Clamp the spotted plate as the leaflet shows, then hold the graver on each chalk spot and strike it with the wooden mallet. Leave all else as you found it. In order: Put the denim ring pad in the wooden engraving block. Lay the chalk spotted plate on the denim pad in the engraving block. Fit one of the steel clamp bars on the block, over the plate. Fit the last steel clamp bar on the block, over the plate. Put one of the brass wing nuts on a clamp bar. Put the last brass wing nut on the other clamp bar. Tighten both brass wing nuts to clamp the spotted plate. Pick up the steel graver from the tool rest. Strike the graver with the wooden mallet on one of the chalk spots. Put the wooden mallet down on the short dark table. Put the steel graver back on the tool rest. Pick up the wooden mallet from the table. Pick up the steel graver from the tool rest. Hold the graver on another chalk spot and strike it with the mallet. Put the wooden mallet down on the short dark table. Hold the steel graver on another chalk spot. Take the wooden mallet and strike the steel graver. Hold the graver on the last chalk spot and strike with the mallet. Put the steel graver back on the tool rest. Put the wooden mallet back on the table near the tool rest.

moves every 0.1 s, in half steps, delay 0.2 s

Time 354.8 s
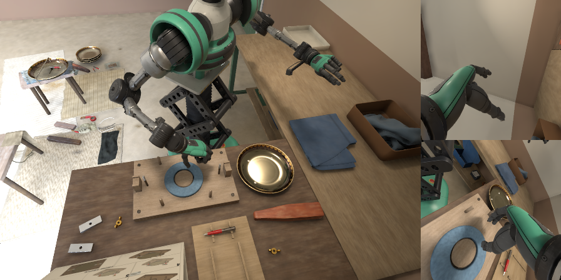C553 R490676358505599484589502545053t515513624i523580625m507581625r490540566l479539559e417645415 L628638428571538440527563573096t515512623i524395624m506394625r490460566l479461560e571638555

L423594408535512552500e502548402
L397576410536526545500e504536407
L382556416534536537500e503526412
L377538429530542529500e502518419
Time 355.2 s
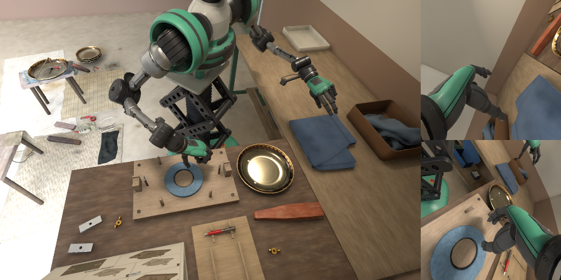C553 R490676358505599484589502545053t515513624i523580625m507581625r490540566l479539559e417645415 L614661409545577454504549587096t515512623i524395624m506394625r490460566l479461560e571652531

L378522441525544524500e501510428
L387512455519544518500e500506438
L402502468517540512500e501502448
L423498479511534509500e500500456
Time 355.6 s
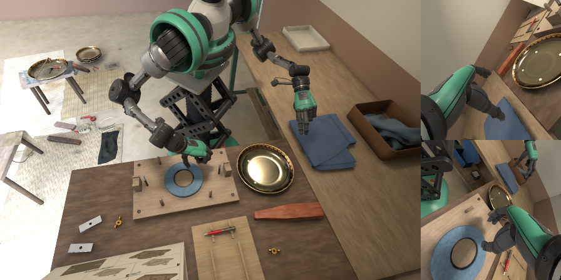C553 R490676358505599484589502545053t515513624i523580625m507581625r490540566l479539559e417645415 L591667398521589460521536591096t515512623i524395624m506394625r490460566l479461560e571655519

L441496486508526506500e501500469
L463496493504518504500e501500480
L483498497
hold
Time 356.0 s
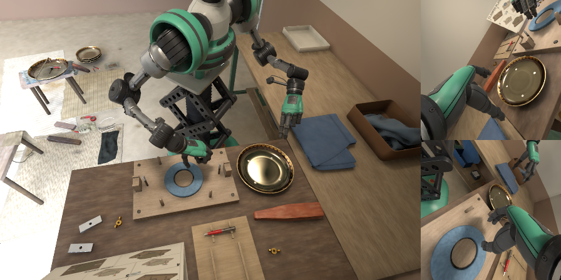C553 R490676358505599484589502545053t515513624i523580625m507581625r490540566l479539559e417645415 L576667394508593464539531587096t515512623i524395624m506394625r490460566l479461560e571655510

hold
R528490460501494499500t500501500i500499500m500499500 L501548501t500499500i500503501m500501500
R560482420503488494500t500507500i500493500m500493500 L501596501t500494501i500510501m500507500
R583486401507480490500t500512500i500488500m500488500 L500626500t500489501i500515501m500512500
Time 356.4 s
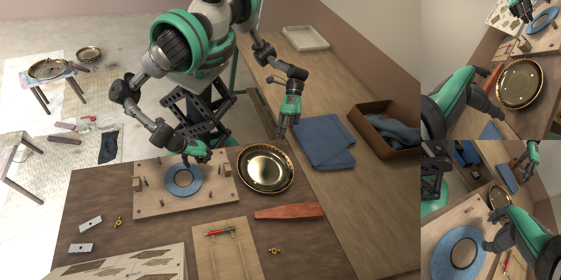C553 R490676358505599484589502545053t515513624i523580625m507581625r490540566l479539559e417645415 L575667393506593463541531586096t515512623i524395624m506394625r490460566l479461560e571655509

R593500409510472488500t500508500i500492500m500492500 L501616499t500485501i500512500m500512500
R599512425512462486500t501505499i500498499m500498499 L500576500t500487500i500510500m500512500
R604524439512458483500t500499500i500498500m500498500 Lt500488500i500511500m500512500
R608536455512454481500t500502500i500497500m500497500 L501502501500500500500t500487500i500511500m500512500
